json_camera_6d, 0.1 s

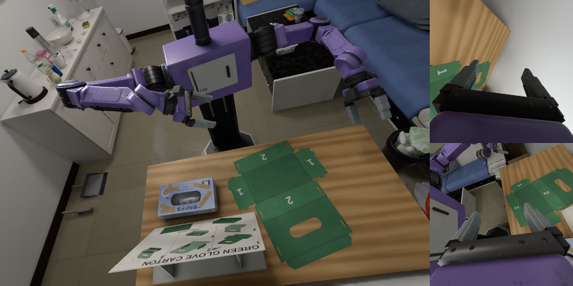R -17 -107 654, 90 9 42, 11 90 -42, 94. L 523 -82 650, 30 95 -3, 16 -8 -98, 94. Base. Camera 818, -20 -53 -82
{"right": {"position": [-0.017, -0.107, 0.654], "rotation": [0.418, -0.425, -0.803, 0.107, 0.901, -0.421], "gripper": 0.094}, "left": {"position": [0.523, -0.082, 0.650], "rotation": [0.941, -0.287, 0.177, 0.160, -0.084, -0.984], "gripper": 0.094}, "base": [0.000, 0.000, 0.000]}

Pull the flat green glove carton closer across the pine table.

{"right": {"position": [-0.017, -0.108, 0.654], "rotation": [0.418, -0.425, -0.803, 0.107, 0.901, -0.421], "gripper": 0.094}, "left": {"position": [0.522, -0.072, 0.658], "rotation": [0.848, -0.402, -0.344, -0.411, -0.091, -0.907], "gripper": 0.094}, "base": [0.000, 0.000, 0.000]}
